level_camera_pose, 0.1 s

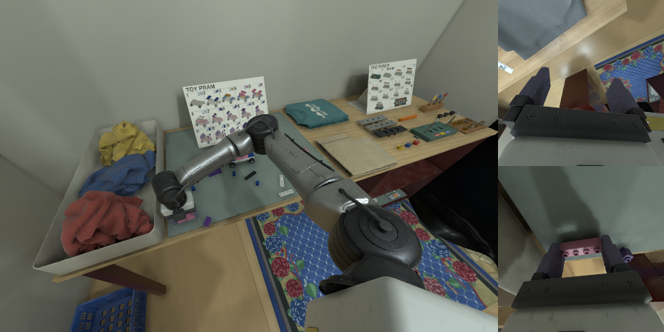R -230 561 277, 0 100 0, 94 0 34, 62. L -354 291 -420, 0 100 0, 36 0 93, 94. Head -69 47. Camera 598, 0 73 68, 100 0 0
R442640319500600500594500534062 L411573145500600500536500593094 E500500

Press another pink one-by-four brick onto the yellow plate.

R445633324500600500594500534054 L412573145
